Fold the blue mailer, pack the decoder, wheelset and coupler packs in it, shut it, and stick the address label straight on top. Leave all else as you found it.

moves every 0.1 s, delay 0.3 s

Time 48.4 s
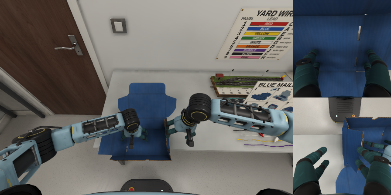C553 R534637304491600501400491502073t519456631i519545631m481543631r481457631e610574273 L483672312500600503400500503112t519566631i519434631m481434631r481566631e415600279 E501553

R434506501500500500500t500494500i500501501m500507500r500493500 L474480492496498500500
R449524499 L455483490t500497500i500503501
R468545498t500493500i500505500m500507500r500493500 L442493489499500500500t500504499i500498499m500499500r500501500
R486559498i500504500 L436500488t500506498
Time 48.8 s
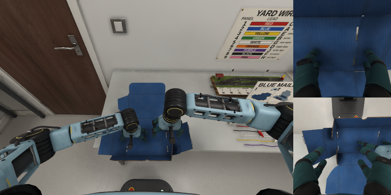C553 R518635305500600500400500502088t519449631i519553631m481550631r481450631e595577285 L481670311500600502400500502109t518562633i519436632m481434631r481565631e414599278 E501553

R496563499t500494500i500506500m500506500r500493500 L438500486500500500500i500497499
R501563499i500504500 L442499484
R501559499 L445499481m500501500
R501543499 L446499477
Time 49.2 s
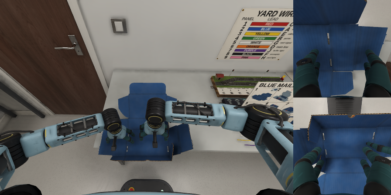C553 R508650305501600499400501502099t519442631i519557631m481557631r481443631e582584289 L463667308500600501400500502112t518565632i519435632m481433631r481566631e400594272 E501553

R501527499 L449499472
R502518498 L458498464
R502517499 L469497456
R502513499 L482496450
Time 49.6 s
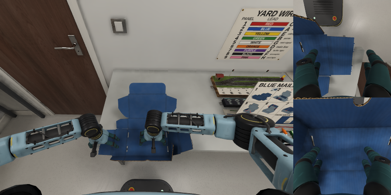C553 R507668305501600499400501502105t519439631i519561631m481560631r481439631e578591285 L443667301501600501400501501112t518566631i519434631m481434631r481567631e386584262 E501553

L493496448
Rr500501500 L504496448
Rt500501500 L514496453
Rr500502500 L529497468
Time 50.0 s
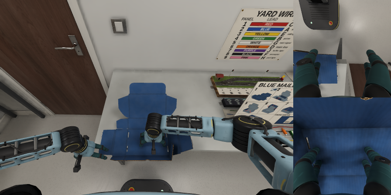C553 R507672305500600500400500502106t519439631i519561631m481560631r481438631e577593285 L433666287500600501400500501112t518566631i519434631m481434631r481567631e377573253 E501553

L538497485
L531498496
Rt500502500m500500499 L517499500
hold
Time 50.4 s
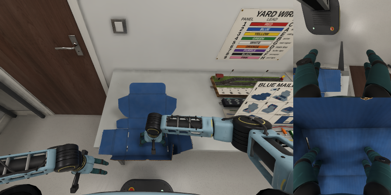C553 R507672306500600500400500502106t519439631i519561631m481560631r481438631e577593285 L438665273500600501400500501112t518566631i519434631m481434631r481567631e376571249 E501553

Ri500499500r500502501
hold
Rt499502501m500500501r500503501
hold
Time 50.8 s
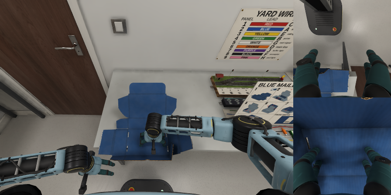C553 R507672305500600500400500502106t519439630i519561631m481561630r481439631e577593285 L444665273500600500400500501112t518566631i519434631m481434631r481567631e378577250 E501553

hold
L501501500
Rt500502501
hold
Ri500498501 L500500500
hold
Rr500503502
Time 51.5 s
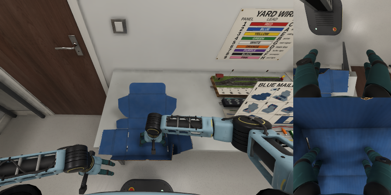C553 R507672305500600500400500502106t518439631i519561631m481561631r481439631e577593285 L444665273500600500400500501112t518566631i519434631m481434631r481567631e378578251 E501553

hold
L502500510
Rt500502501r500504501 L505501526
L509501540e511513520
L513500546
L518500547m500499500
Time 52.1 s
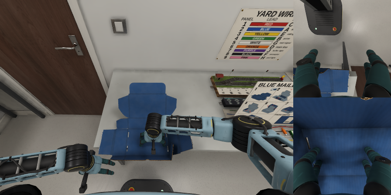C553 R507672306500600500400500502105t519439631i519561631m481561631r481439631e577593285 L444665275500600500400500501112t518566631i519434631m481434631r481567631e379578251 E501553

L524500546
L532501537
Rt500503501r500504501 L539502522m500498499
Ri500498501 L545502505
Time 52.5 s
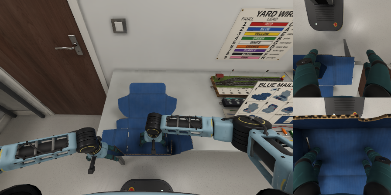C553 R507672305500600500400500502105t519439631i519561631m481561631r481439631e577593285 L449665289500600500400500501112t518566631i519434631m481435632r481567631e383583258 E501553

L549501494
L528501494i500492497
L489501502i500493497m500501500
Rm500499501r500504501 L454502513m500501500
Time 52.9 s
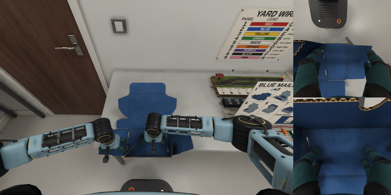C553 R508672305500600500400500502105t519439631i519561631m481561631r481439631e577593285 L462666297500600500400500501110t518566631i519440633m481434631r481567631e393591266 E501553

Ri500497501 L437503520
L439503529
L448501539i500502501
Rt500502501i500497501m500498500 L457500547
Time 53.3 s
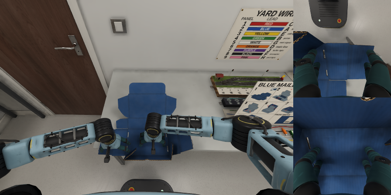C553 R507672305500600500400500502105t519440631i519561631m481561631r481440631e577593285 L457667298500600500400500501112t518566631i519432630m481434631r481567631e393592266 E501553

L463499550
L471498552501500500500
Rt500502500 L481498553502500500500
L489498554
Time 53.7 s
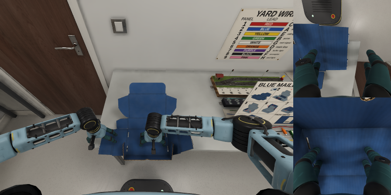C553 R507672305500600500400500502105t519439631i519561631m481561631r481440631e577593285 L440667312501600500400501501112t518566631i519433631m481434631r481567631e387584264 E501553

L494498555503500501500e521504528
Re498499501 L503497555
L515498553
L529500536503500501500
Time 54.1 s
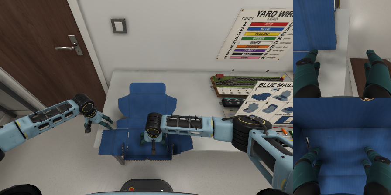C553 R507672305500600500400500502105t519439631i519561631m481560631r481439631e577593285 L433667330501600501400501501112t518566631i519434631m481434631r481567631e390585270 E501553

Ri500497500 L540501511504500501500
L534502483506500501500
L519502461508500500500
L507501450507500500500
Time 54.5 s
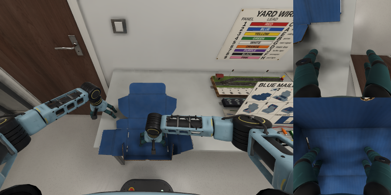C553 R507672305500600500400500502105t519439631i519561631m481560631r481439631e577592285 L438667345501600503400501501112t518566631i519434631m481434631r481567631e401587281 E501553

Ri500497501 L507498448506500499500
Rt499503501 L518496452504500499500
L529495456504500500500
Rm500499501 L538497468504500500500
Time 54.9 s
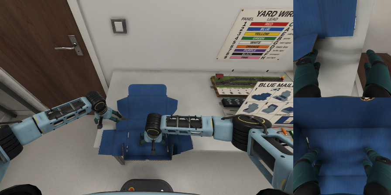C553 R507672305500600500400500502105t519439631i519560631m481560631r481439631e577592285 L445667334500599511400500501112t518566631i519434631m481434631r481567631e397588276 E501553

L544501483503500500500
L545505497502500500500i500498499
Ri500497502 L544506506m500496499
R501506499 L536505508i500497499m500485496
